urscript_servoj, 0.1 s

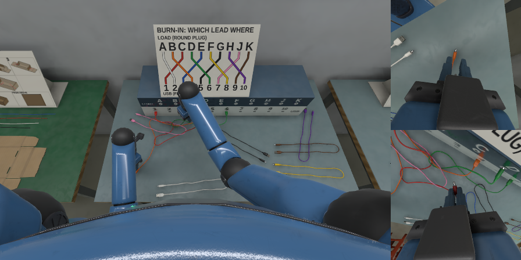R joints -29 24 83 -4 -100 -8, 545 24 139, 14 0 -99, 59 -80 8, 8. L joints 7 -10 112 -9 -111 136, 329 281 69, -18 13 -98, 57 82 1, 21. Torso joints 756. Base. Head 0 62. Camera 95 0 863, 47 0 -88, 0 -100 0
servoj([-0.5060, 0.4200, 1.4449, -0.0716, -1.7468, -0.1456]) # right
rq_move(233) # right
servoj([0.1253, -0.1774, 1.9619, -0.1625, -1.9435, 2.3656]) # left
rq_move(197) # left
set_torso([0.756])
set_base([0.000, 0.000, 0.0000])
set_head([0.0009, 1.0815])

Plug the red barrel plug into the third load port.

servoj([-0.4976, 0.4287, 1.4275, -0.0866, -1.6973, 0.0968]) # right
rq_move(255) # right
servoj([0.1269, -0.1800, 1.9631, -0.1623, -1.9408, 2.3608]) # left
set_base([0.000, 0.000, 0.0002])
set_head([-0.0009, 1.0814])
